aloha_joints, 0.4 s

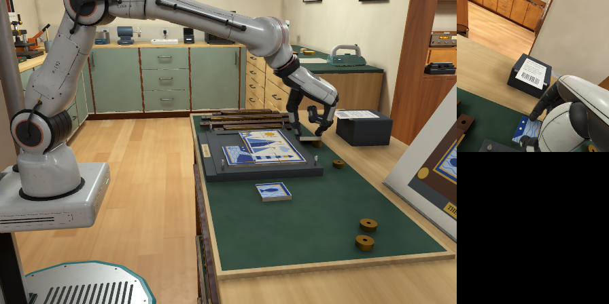R joints 13 24 82 9 46 -27, 772 -75 45, 3 19 -98, 99 -11 1, 18, tips 21 39 176, 21 94 178, 9 62 101, -14 57 90, -30 56 81. Torso joints 330. Base. Camera 428 -999 346, 12 93 -36, 99 -13 1
[0.226, 0.413, 1.425, 0.150, 0.805, -0.472, 0.13, 0.021, 0.039, 0.176, 0.021, 0.094, 0.178, 0.009, 0.062, 0.101, -0.014, 0.057, 0.090, -0.030, 0.056, 0.081, 0.330, 0.000, 0.000, 0.000]

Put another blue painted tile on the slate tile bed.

[0.224, 0.410, 1.417, 0.139, 0.817, -0.466, 0.02, 0.024, 0.067, 0.167, 0.025, 0.066, 0.169, 0.009, 0.062, 0.094, -0.014, 0.058, 0.083, -0.030, 0.058, 0.075, 0.330, 0.000, 0.000, 0.000]
